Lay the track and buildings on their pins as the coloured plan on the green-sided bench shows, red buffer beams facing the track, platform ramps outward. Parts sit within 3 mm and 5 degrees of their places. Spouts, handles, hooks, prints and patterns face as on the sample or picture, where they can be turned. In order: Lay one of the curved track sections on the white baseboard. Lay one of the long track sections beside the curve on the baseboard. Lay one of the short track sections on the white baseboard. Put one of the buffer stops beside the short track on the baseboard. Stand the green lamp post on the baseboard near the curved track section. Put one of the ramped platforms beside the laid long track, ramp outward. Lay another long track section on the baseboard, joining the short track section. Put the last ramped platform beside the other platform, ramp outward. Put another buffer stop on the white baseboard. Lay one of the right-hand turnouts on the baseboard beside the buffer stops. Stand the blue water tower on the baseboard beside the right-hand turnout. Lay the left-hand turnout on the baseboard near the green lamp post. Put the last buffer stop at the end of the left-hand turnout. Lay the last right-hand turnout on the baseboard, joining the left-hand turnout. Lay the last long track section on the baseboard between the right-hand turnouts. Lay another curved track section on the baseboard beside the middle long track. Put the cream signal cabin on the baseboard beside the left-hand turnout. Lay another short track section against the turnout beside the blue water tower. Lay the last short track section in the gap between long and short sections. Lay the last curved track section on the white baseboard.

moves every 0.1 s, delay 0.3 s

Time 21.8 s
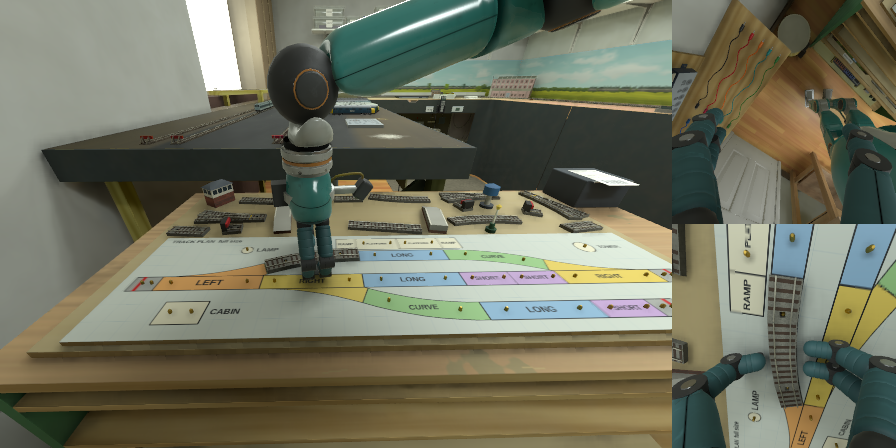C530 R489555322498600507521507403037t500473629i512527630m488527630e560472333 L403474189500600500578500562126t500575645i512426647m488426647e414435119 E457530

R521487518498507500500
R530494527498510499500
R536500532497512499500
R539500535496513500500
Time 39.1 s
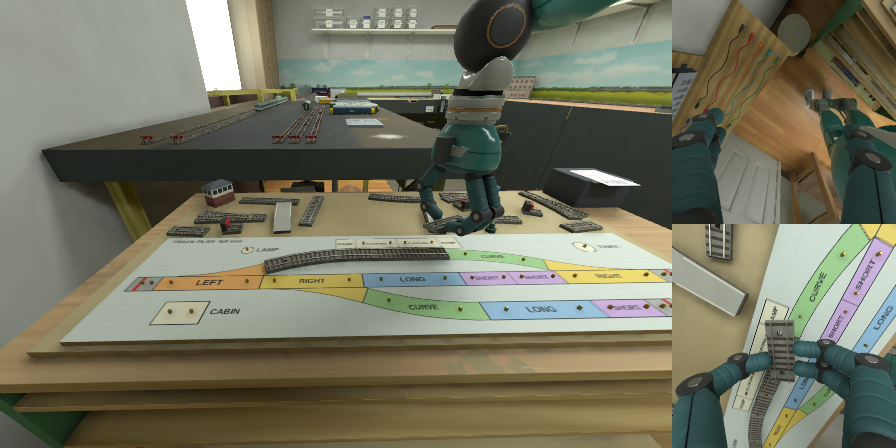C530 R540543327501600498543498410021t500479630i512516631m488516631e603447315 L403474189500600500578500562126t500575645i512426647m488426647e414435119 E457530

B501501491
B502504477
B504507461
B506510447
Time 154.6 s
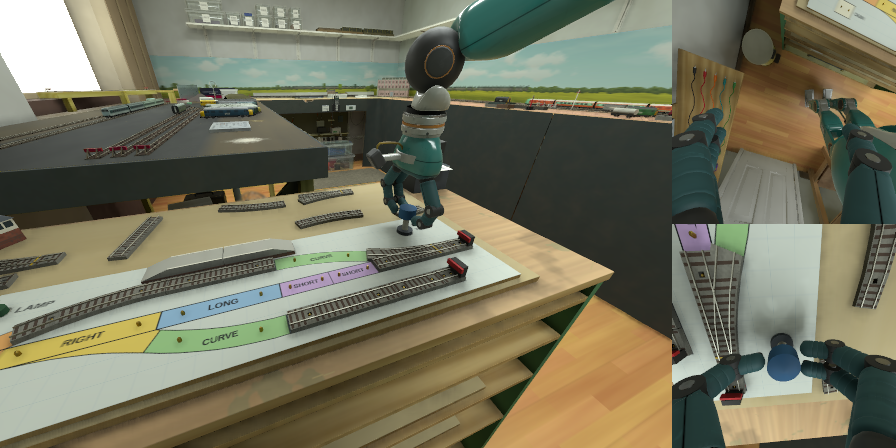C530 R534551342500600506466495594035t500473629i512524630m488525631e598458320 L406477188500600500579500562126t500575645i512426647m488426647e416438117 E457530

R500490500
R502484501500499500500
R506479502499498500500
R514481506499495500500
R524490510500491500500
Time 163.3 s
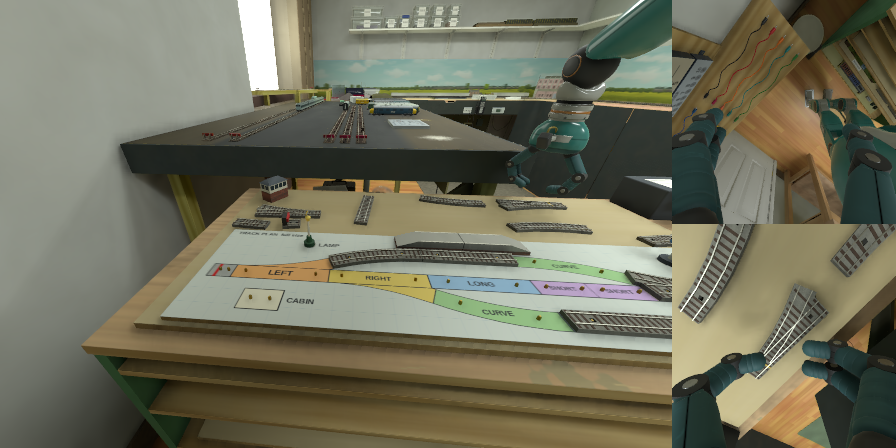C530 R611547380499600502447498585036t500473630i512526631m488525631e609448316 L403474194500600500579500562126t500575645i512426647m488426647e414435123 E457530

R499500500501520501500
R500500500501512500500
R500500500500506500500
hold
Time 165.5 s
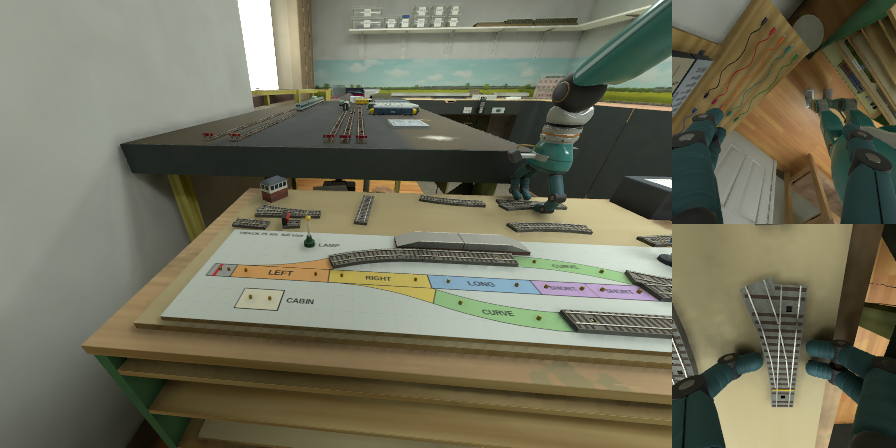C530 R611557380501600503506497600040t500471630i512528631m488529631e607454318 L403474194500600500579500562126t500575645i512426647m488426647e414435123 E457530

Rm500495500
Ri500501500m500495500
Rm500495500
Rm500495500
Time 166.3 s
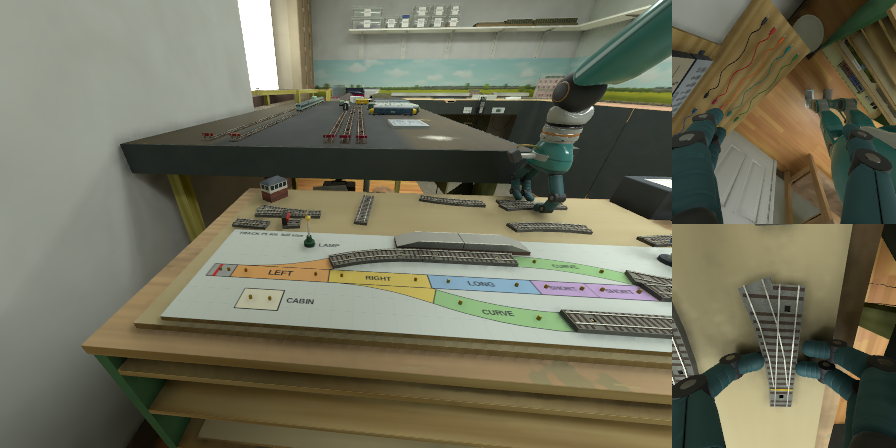C530 R611557380501600503505497600033t500472630i512525631m488518631e607454318 L403474194500600500579500562126t500575645i512426647m488426647e414435123 E457530

R499491500m500492496
R496483498500497500500t500509496i500494498m500491496
R489476494500492500500t500510496
R479478488499486500500t500510495i500493498m500490496
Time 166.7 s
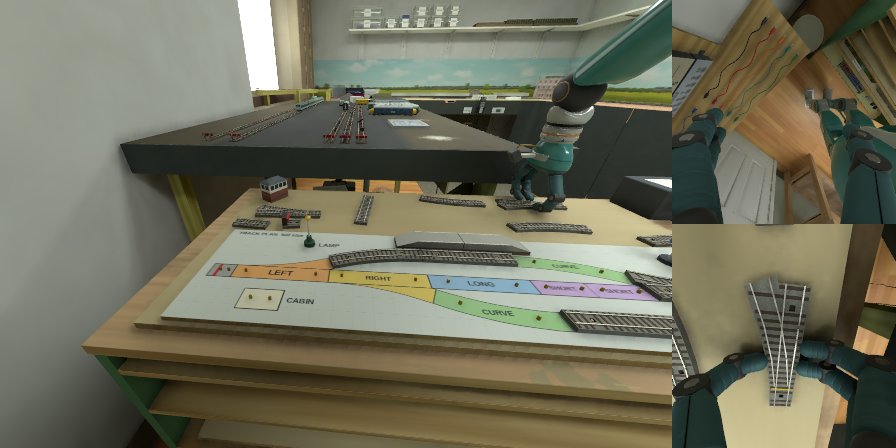C530 R611556380501600503505497600029t500475630i512523630m488519631e607454318 L403474194500600500579500562126t500575645i512426647m488426647e414435123 E457530

R469487483499479500500t500511495m500490495
R461496479499473500500i500492497m500489495
R456499477499469501500t500512494
R454500475499468501500
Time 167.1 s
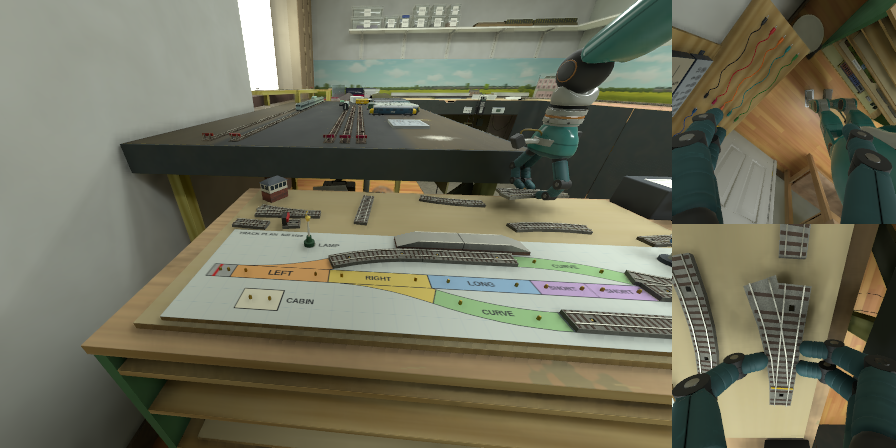C530 R606548377500600503494497600029t500475630i512523630m488519631e609446315 L403474194500600500579500562126t500575645i512426647m488426647e414435123 E457530

R453500474500468500500t500513493i500491496m500488494
R453501474500468500500
R453501475499467501500
R452501475499468501500
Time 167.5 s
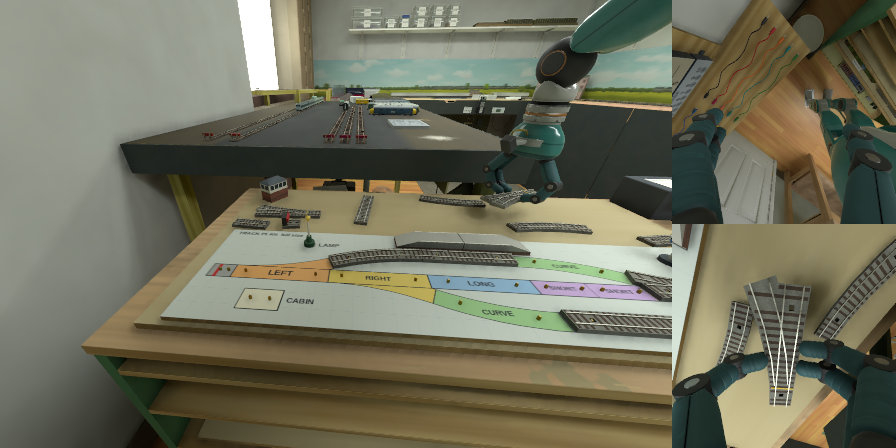C530 R588546367499600502452498588029t500475630i512523630m488519631e610441312 L403474194500600499579500562126t500575645i512426647m488426647e414435123 E457530

R453500475499468500500
R453500474499468500500
R453501474499468500500
R453501474499468500500
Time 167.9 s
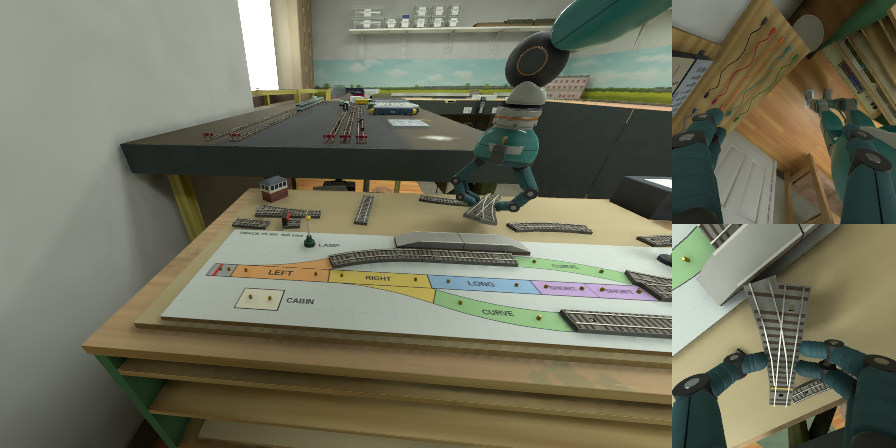C530 R568547356498600502416497555029t500475630i512523630m488519631e610442313 L403474194500600499579500562126t500575645i512426647m488426647e414435123 E457530

R453500475499468500500
R453500474499468501500e481517519
R453500474500468501500
R453501474500468500500
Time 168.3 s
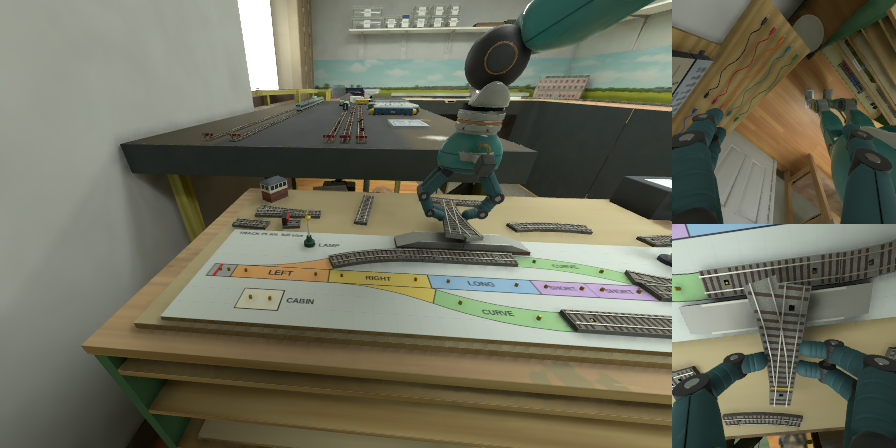C530 R548547345498600500400498510029t500475630i512523630m488519631e606447318 L403474194500600500579500562126t500575645i512426647m488426647e414435123 E457530

R452499475500468500500
R453501474499468500500
R453501474499468500500e460521517
R453500474500468500500
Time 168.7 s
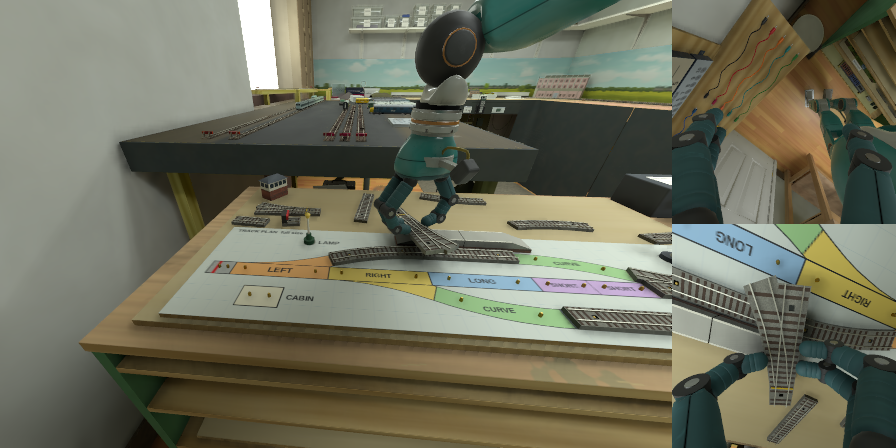C530 R528545334498600500408498462029t500475630i512523630m488519631e596455326 L403472194500600500579500562126t500575645i512426647m488426647e413434123 E457530

R453499474500468501500
R454503473499468500500
R453500475500468500500
R456500476500470500500
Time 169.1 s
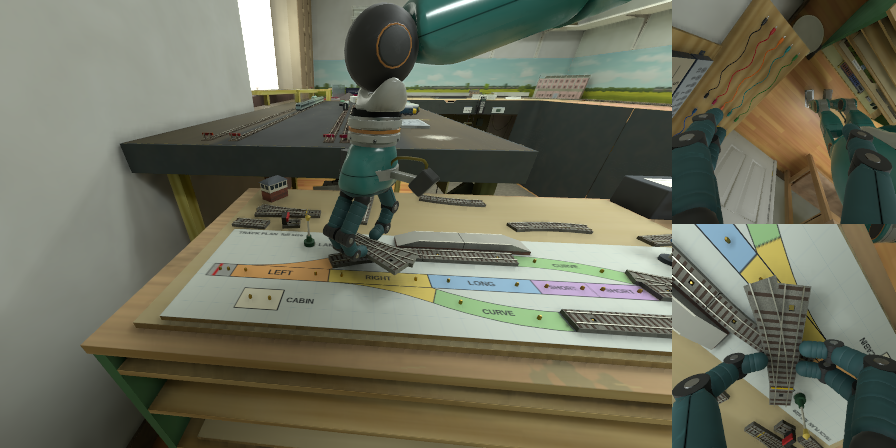C530 R508546323498600499436498423029t500475630i512523630m488519631e579465333 L403473194500600500579500562126t500575645i512426647m488426647e414434123 E457530

R462500479500473500500
R471500483500479501500
R480500489500487501500
R490500495500493500500
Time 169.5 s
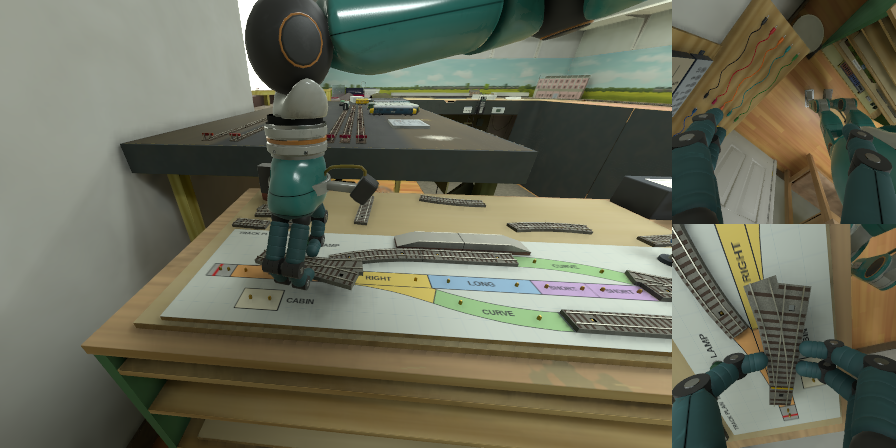C530 R488546312500600498479498402029t500475630i512523630m488519631e558473336 L403474194500600499579500562126t500575645i512426647m488426647e414435123 E457530

R496500498
hold
hold
R501500504
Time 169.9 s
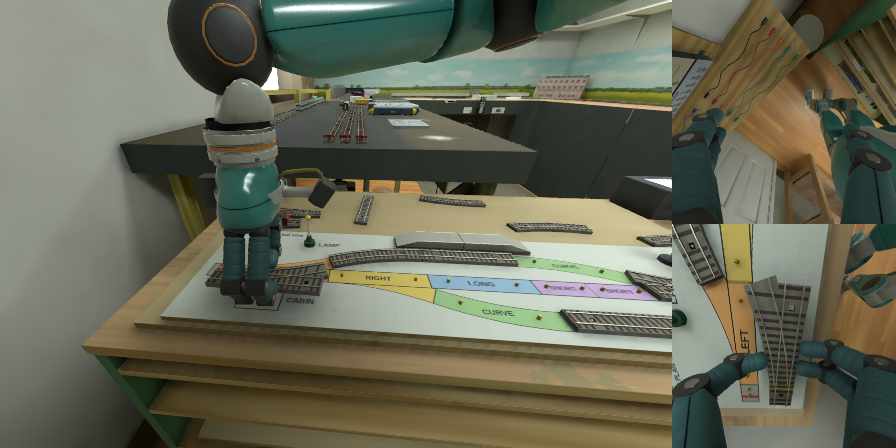C530 R479546306500600498502498400029t500475630i512523630m488519631e547475336 L403474194500600500579500562126t500575645i512426647m488426647e414435123 E457530

R501500510500499501500
R502501519
R504503524499498501500
R504504524499498501500
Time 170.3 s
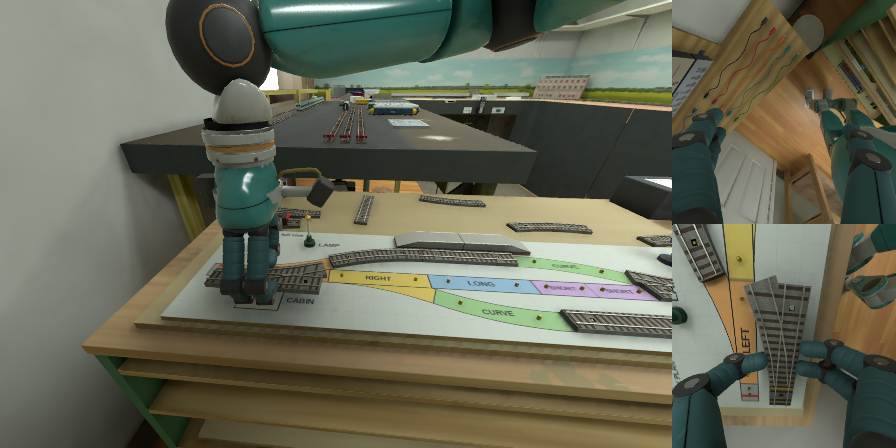C530 R479547307500600498502498400029t500475630i512523630m488519631e547475336 L403474194500600500579500562126t500575645i512426647m488426647e414435123 E457530

R503505521500498501500
R501506513
R501507506
R501508501
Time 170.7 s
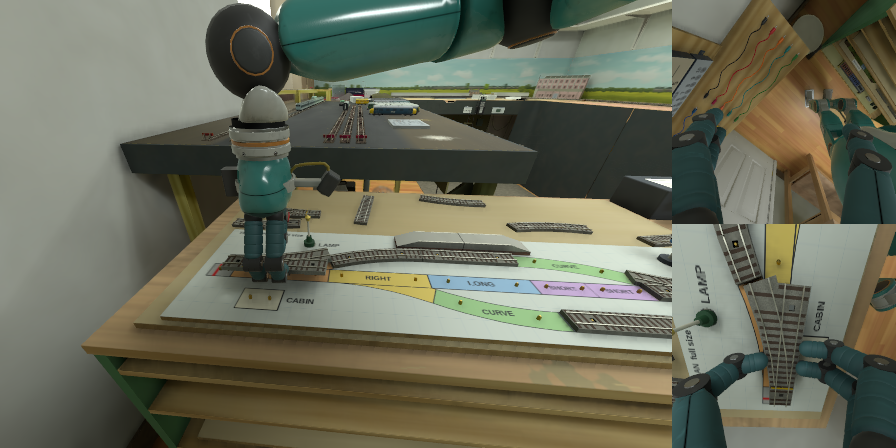C530 R480548317498600497505497400029t500475630i512523630m488519631e552475336 L403474194500600500579500562126t500575645i512426647m488426647e414435123 E457530

R500508500
R500507500
R500505500e499499500
R500505499
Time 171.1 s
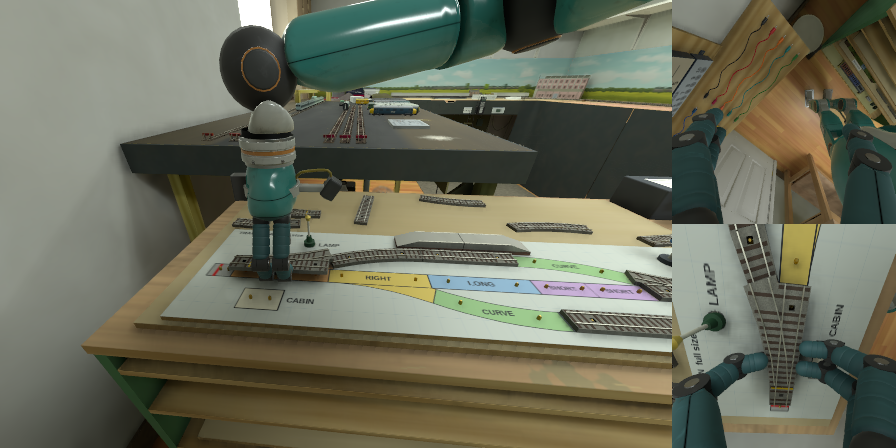C530 R480551320498600497506497400029t500475630i512523630m488519631e553476336 L403474194500600500579500562126t500575645i512426647m488426647e414435123 E457530

R500504500
hold
hold
Rt500507497i500495499m500493497
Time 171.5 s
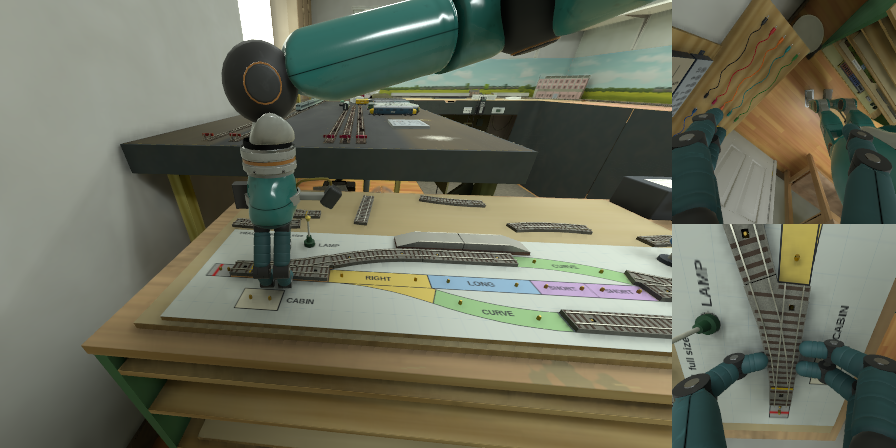C530 R480553319498600497506497400029t500475630i512523630m488519631e553476336 L403474194500600500579500562126t500575645i512426647m488426647e414435123 E457530

Rt500501500i500499500m500499500
Rt500498500i500502500m500501500
Rt500497500i500503500m500503500
Rt500495500i500505500m500505500
R500501500t500493500i500506500m500510500
Rt500496499i500504500
Rm500505500
hold
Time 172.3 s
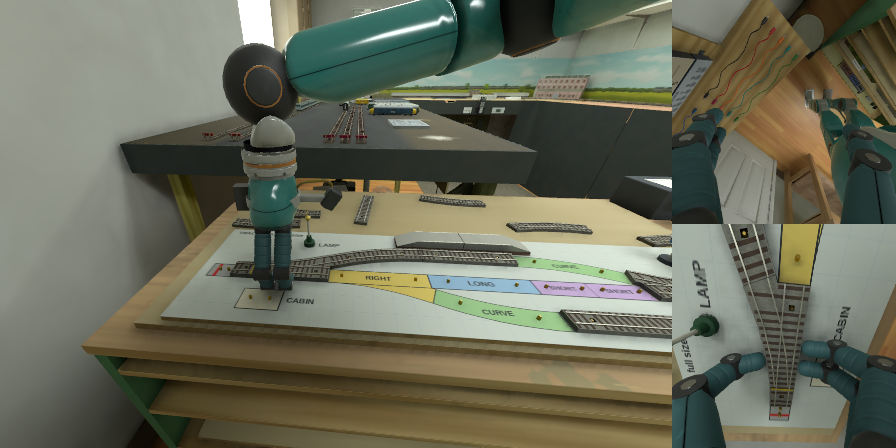C530 R480554319498600497505497400035t500472630i512526630m488522631e553477336 L403474194500600500579500562126t500575645i512426647m488426647e414435123 E457530

Rt500501500
R500496500
R500490500
R499482504500504500500
R499477508500510500500
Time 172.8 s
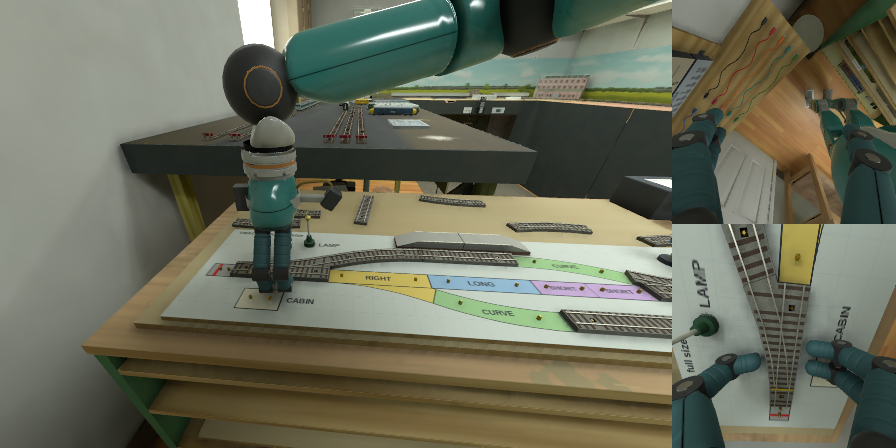C530 R480554319498600497505497400043t500469629i512529630m488529631e553477336 L403474194500600500579500562126t500575645i512426647m488426647e414435123 E457530

R498479515500518500500
R497489522500527499500
R497497528500534499500
R497500531500538500500
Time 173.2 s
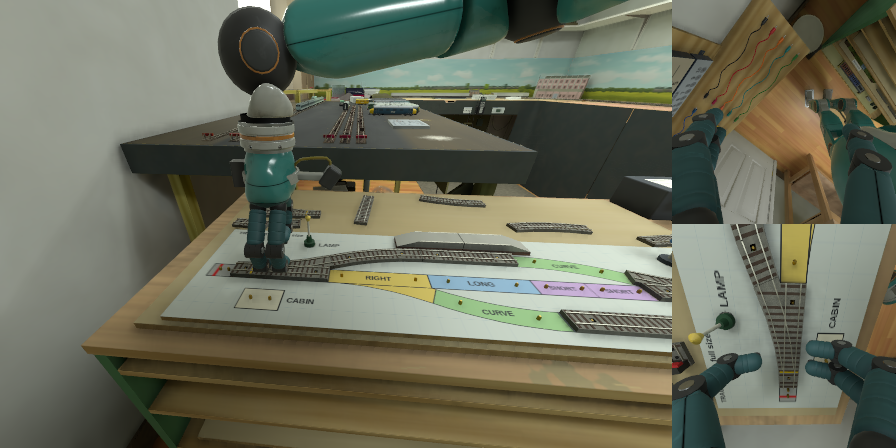C530 R480546322497600498495498400042t500470629i512529630m488529631e554473336 L403474194500600500579500562126t500575645i512426647m488426647e414435123 E457530

R497500532500539500500e498499500
R496500532500539500500e495498500
R495500531500539500500
R496501531500539500500
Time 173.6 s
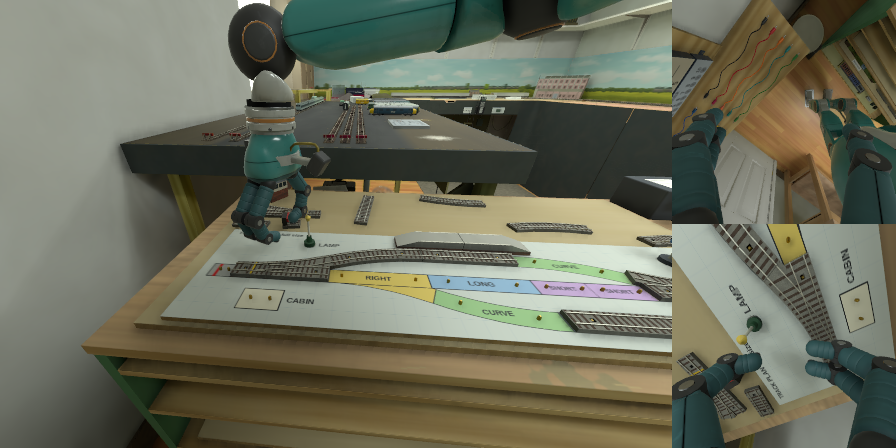C530 R479544334497600498447497415042t500470629i512529630m488529631e554472337 L403474194500600500579500562126t500575645i512426647m488426647e414435123 E457530

R497500530500537500500
R497500527500533500500
R497500520500526500500
R498500513500517500500
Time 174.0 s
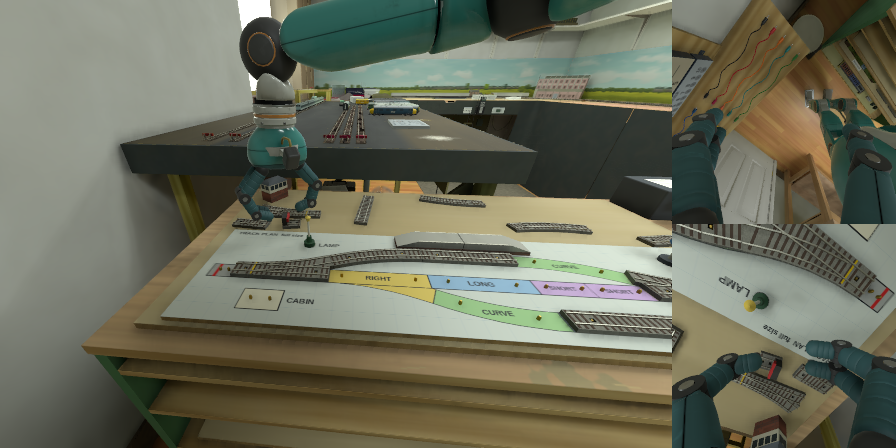C530 R476544348497600499409497459042t500470629i512529630m488529631e552473336 L403474194500600500579500562126t500575645i512426647m488426647e414435123 E457530

R499500508501509500500
hold
hold
R500500500500500500500
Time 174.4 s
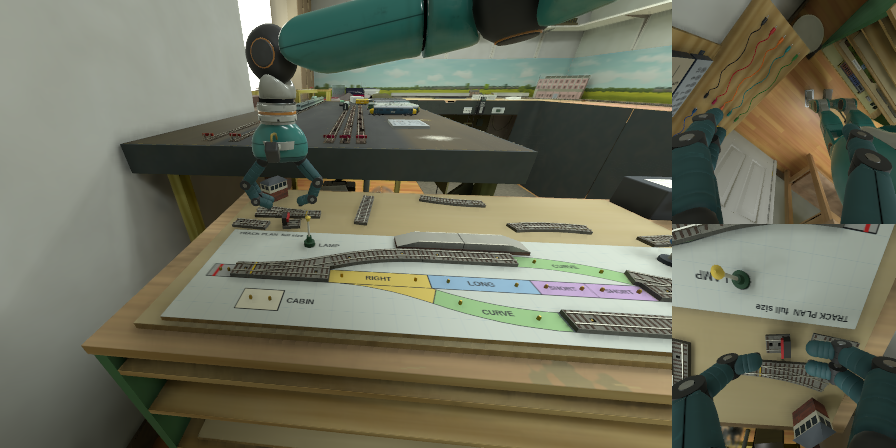C530 R475544355497600499400497492042t500470629i512529630m488529631e549474336 L403474194500600500579500562126t500575645i512426647m488426647e414435123 E457530

hold
Rt500506500i500495500m500494499
R498501500
R497502501
R497504501500500499500i500496500m500496500
R497506501t500502500i500496500
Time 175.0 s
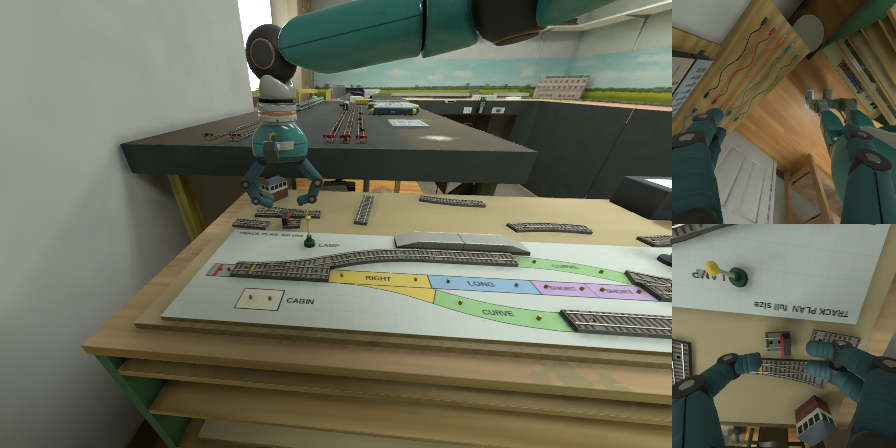C530 R475544356497600500400497493042t500470629i512529630m488529631e549474336 L403474194500600500579500562126t500575645i512426647m488426647e414435123 E457530

R498509501
R500511500t500499500i500499500
R501512499t500503498i500497499m500496498
R501512500t500500499i500499500m500499499
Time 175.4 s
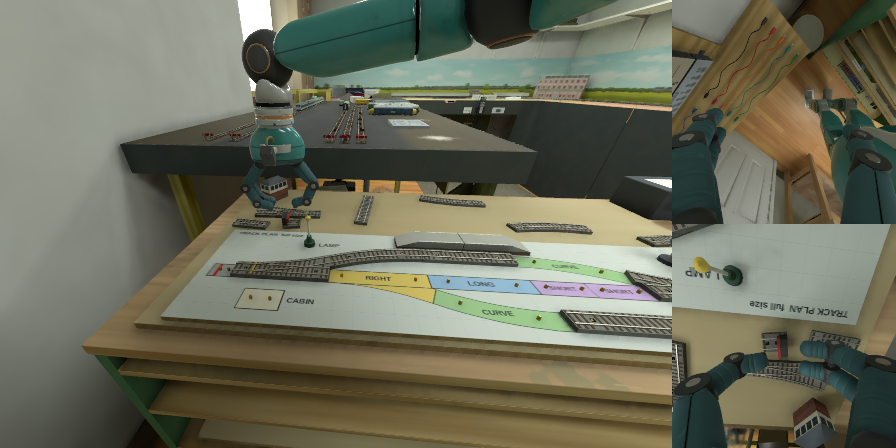C530 R474546356498600500400498493030t500476629i512523630m488522630e546475336 L403474194500600500579500562126t500575645i512426647m488426647e414435123 E457530

R500510500t500504498i500496499m500496499
R500508500t500500501i500501501m500501501
R500506500
R500505500m500502501
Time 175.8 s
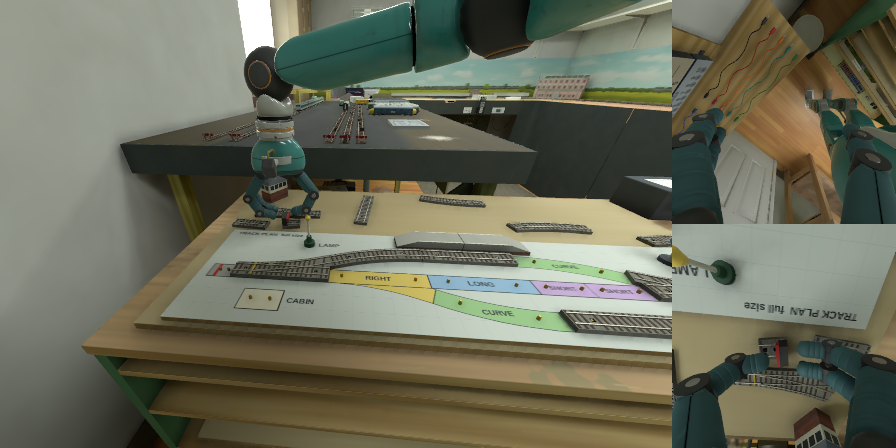C530 R474551356498600500400498493026t500477628i512520630m488520629e546478335 L403474194500600500579500562126t500575645i512426647m488426647e414435123 E457530

Rt500500501
hold
hold
hold
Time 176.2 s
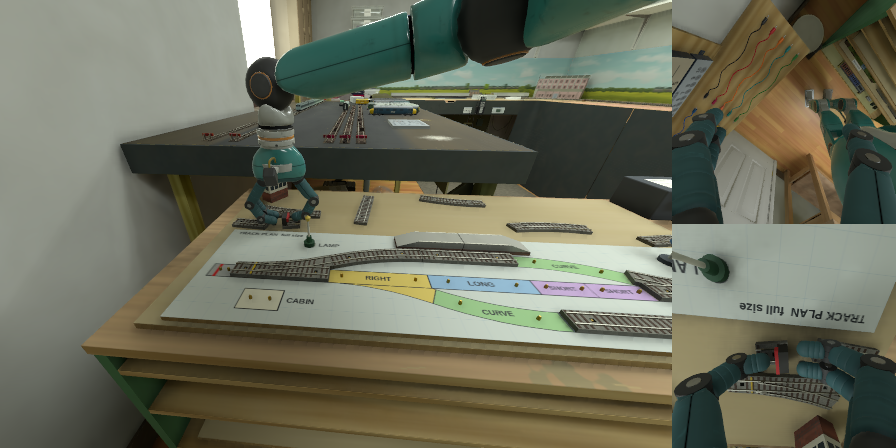C530 R474553356498600500400498493026t500478629i512521630m488520630e545479335 L403474194500600500579500562126t500575645i512426647m488426647e414435123 E457530

hold
Rt500506500i500495500m500495500
hold
Ri500495500
Rt500503500i500495500m500495500
Rt500502500i500495500m500495500
Rt500503500i500495500m500495500
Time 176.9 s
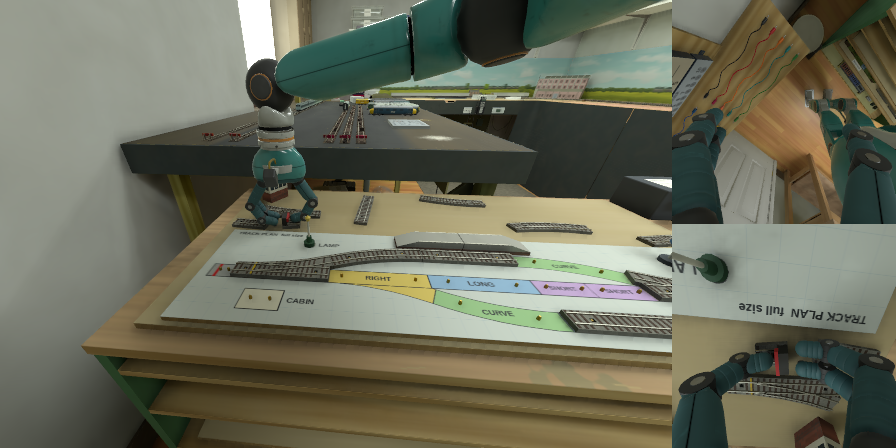C530 R474554356498600500400498493019t500482630i512518631m488518630e545479335 L403474194500600500579500562126t500575645i512426647m488426647e414435123 E457530

Rt500503500i500495500m500495500
Rt500499500i500499500m500499500
Rt500501498i500499499m500499499
Rt500504497i500497498m500497498
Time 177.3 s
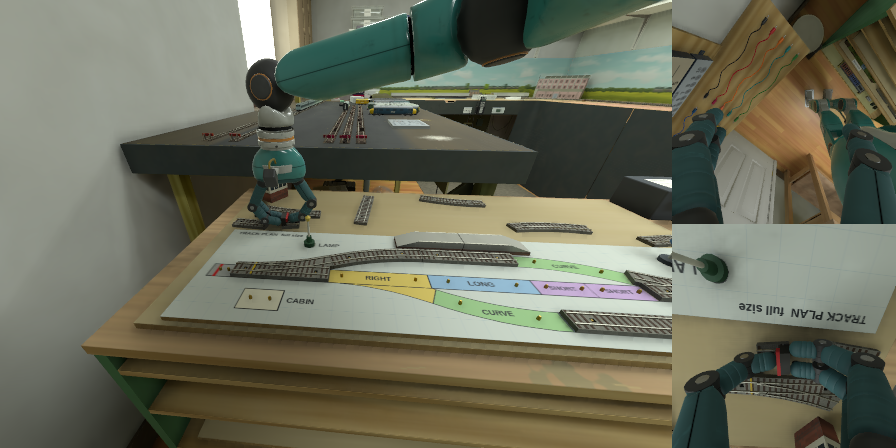C530 R474554356498600500400498493012t500485630i512513631m488513630e545479335 L403474194500600500579500562126t500575645i512426647m488426647e414435123 E457530

Rt500507496i500496497m500496497
Rt500506497
R500497500t500506497i500495498m500495498
R500491500e501492502
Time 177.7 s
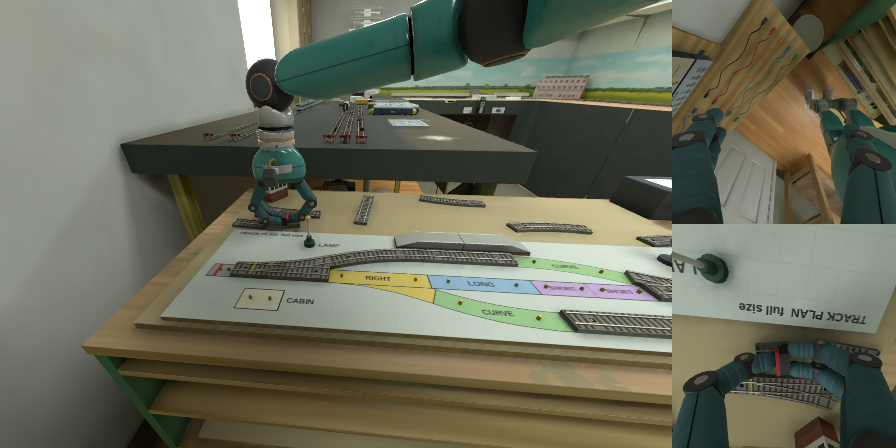C530 R474553356498600500400498493010t500485629i512512631m488512630e545479335 L403474194500600500579500562126t500575645i512426647m488426647e414435123 E457530

R499483499500501500500
R497477498
R492478493499502500500
R486487484499503500500
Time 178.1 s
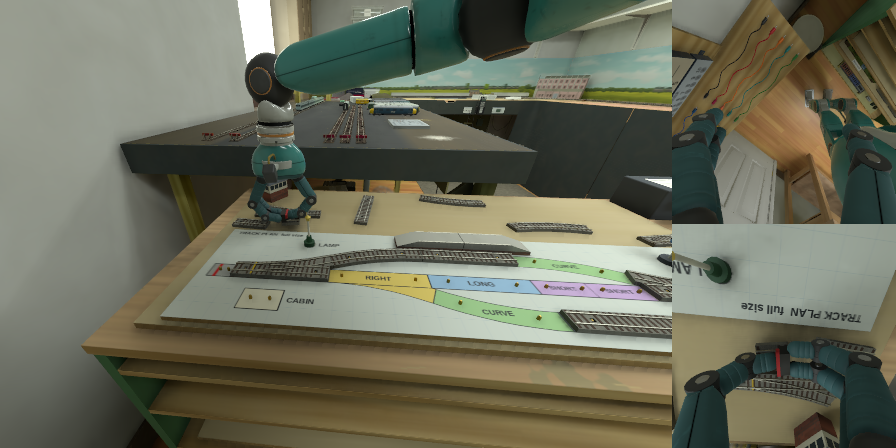C530 R474551356498600500400498493008t500486629i512511630m488511630e546478335 L403474194500600500579500562126t500575645i512426647m488426647e414435123 E457530

R479495476500505500500
R472498469500507500500
R470499466500507500500
R473500470500506500500e478501494
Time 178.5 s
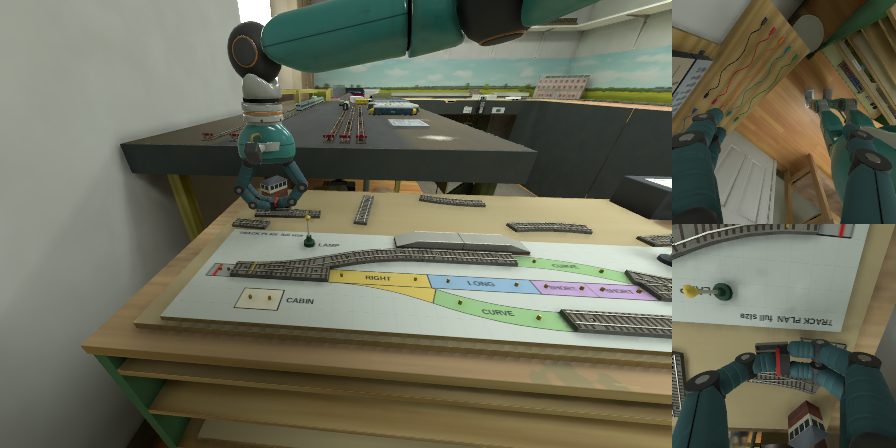C530 R470544351498600499400498497008t500486629i512511630m488511630e544474336 L403473194500600500579500562126t500575645i512426647m488426647e414435123 E457530

R480501477500505501500e482499495
R487500484500504501500
R493500492
hold
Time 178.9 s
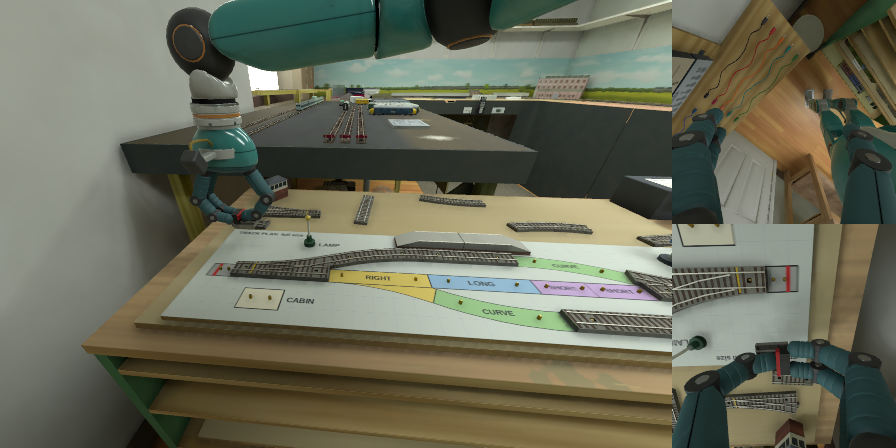C530 R458543338498600500400498507008t500486629i512511630m488511630e535475333 L403473194500600500579500562126t500575645i512426647m488426647e414434123 E457530

hold
R500500500
hold
R500500497
R499501493
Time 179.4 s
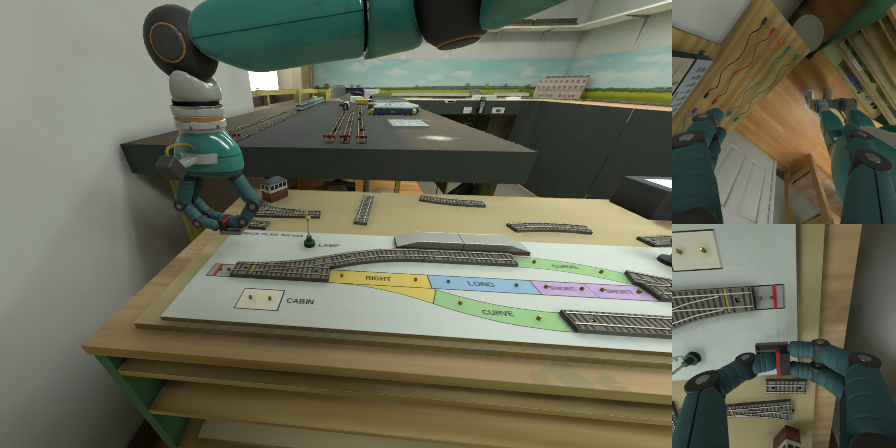C530 R455544335497600500400497509008t500486629i512511630m488511630e531475332 L403474194500600500579500562126t500575645i512426647m488426647e414435123 E457530

R499502486500499500500
R498503478500498501500
R498504474
R498506475500498501500
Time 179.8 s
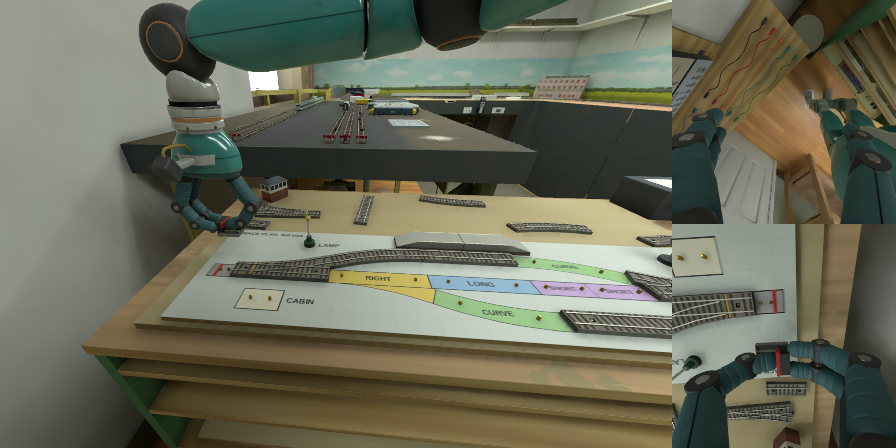C530 R455544333497600500400497509008t500486629i512511630m488511630e531476332 L403474194500600500579500562126t500575645i512426647m488426647e414435123 E457530

R498508481
R499509489t500505498i500494497m500495497
R500509495
R500509498
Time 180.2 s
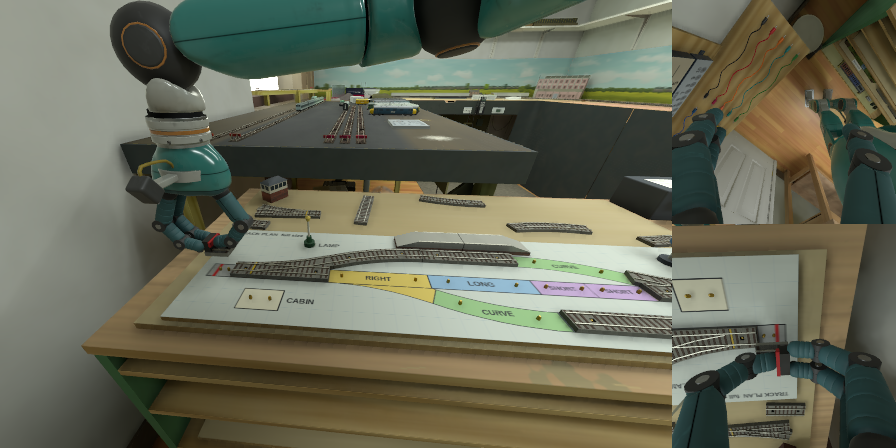C530 R454546323496600500400496506008t500486629i512511630m488511630e531477332 L403474194500600500579500562126t500575645i512426647m488426647e414435123 E457530

R500508500
R500506501
R500505500
R500505500
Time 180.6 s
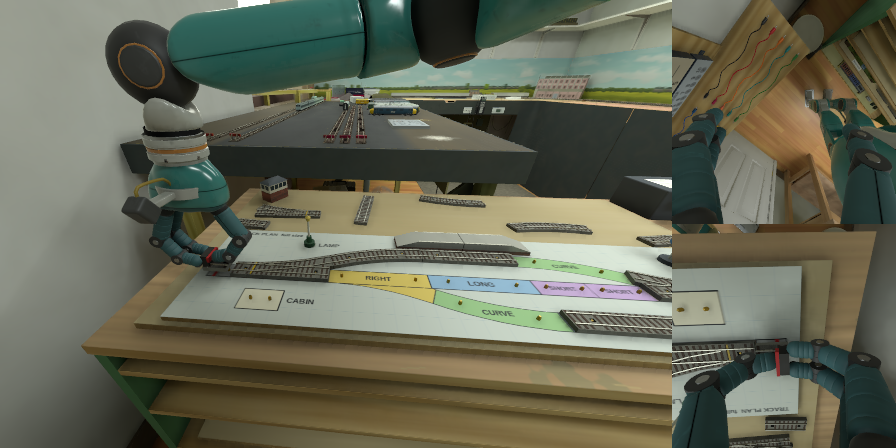C530 R454549320496600500400496506008t500486629i512511630m488511630e530480331 L403474194500600500579500562126t500575645i512426647m488426647e414435123 E457530

hold
R500501500
hold
hold
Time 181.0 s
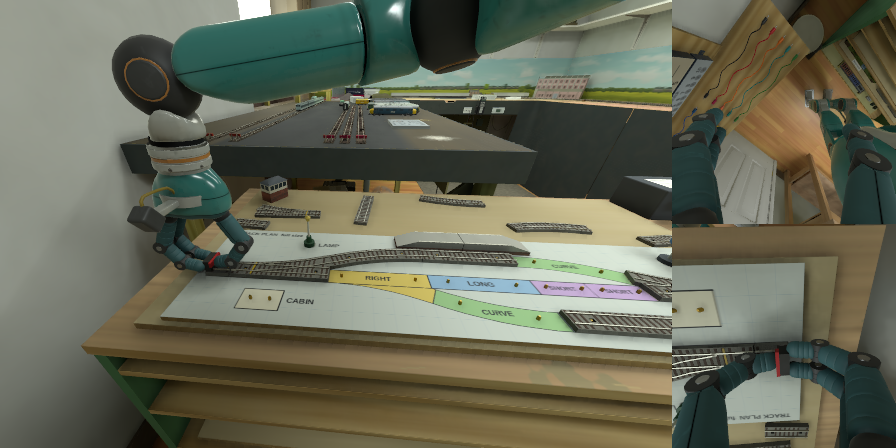C530 R454552321496600500400496506008t500486629i512511630m488511630e530481331 L403474194500600500579500562126t500575645i512426647m488426647e414435123 E457530

Rt500503499i500497499m500498499
Rt500501500i500499500m500499500
Rt500498500i500502500m500502500
Rt500497500i500503500m500503500
Rt500496500i500504500m500504500
Rt500492501i500509500m500508500
Rt500494501
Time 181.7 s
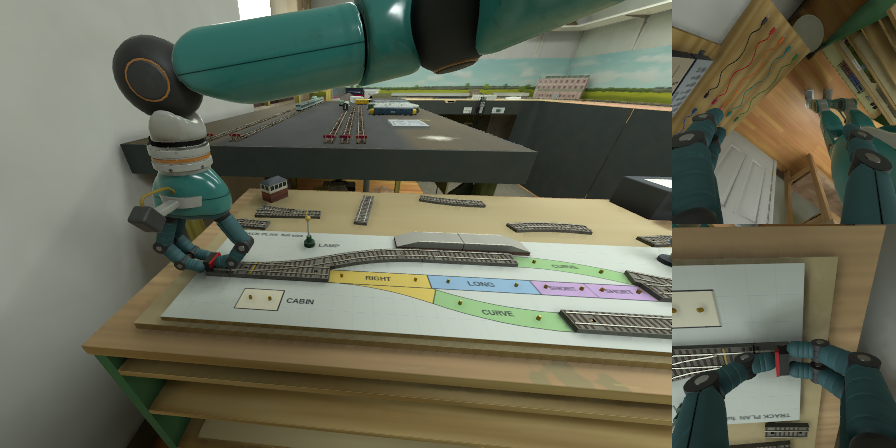C530 R454552321496600500400496506010t500485629i512511631m488511630e530481331 L403474194500600500579500562126t500575645i512426647m488426647e414435123 E457530

Rt500495501
Rt500497500
Rm500502500
R500497500t500498500m500501501
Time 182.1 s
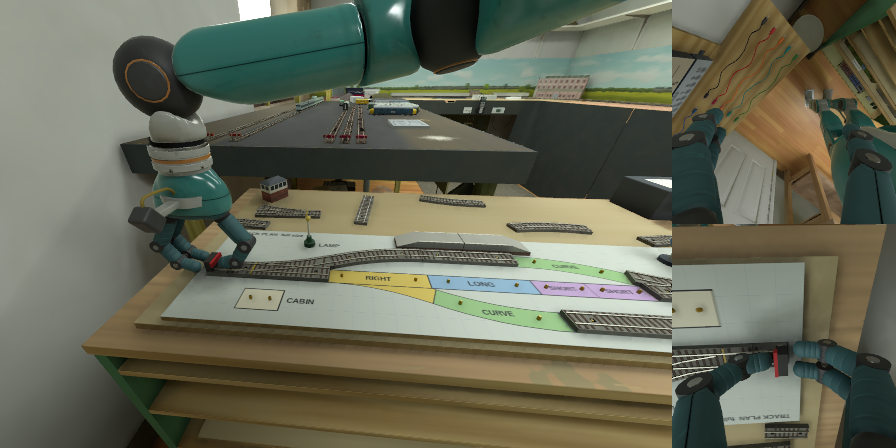C530 R454552321496600500400496506023t500479630i512519630m488518630e530481331 L403474194500600500579500562126t500575645i512426647m488426647e414435123 E457530

R500491500t500501500
R500486503500498500500t500502500
R502485507500494500500
R506488515500486500500
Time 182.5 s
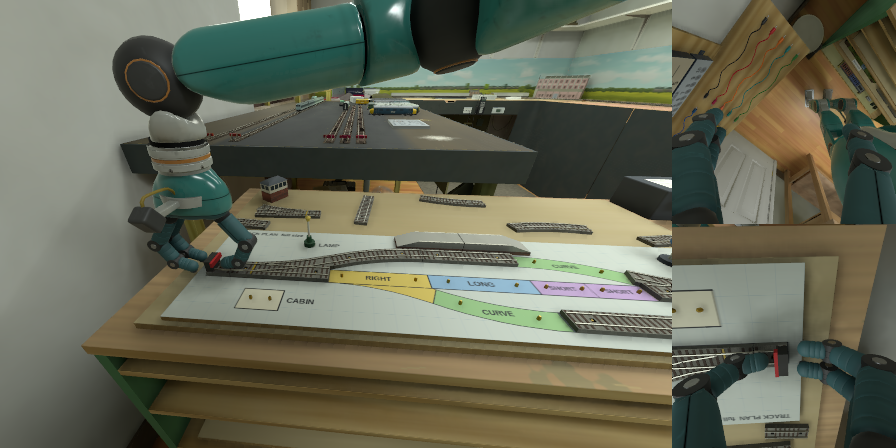C530 R454552320496600500400496506028t500476630i512521630m488521630e530481331 L403474194500600500579500562126t500575645i512426647m488426647e414435123 E457530

R510495525500478500500
R514499534500470500500
R516501540500464499500
R517500543500461499500
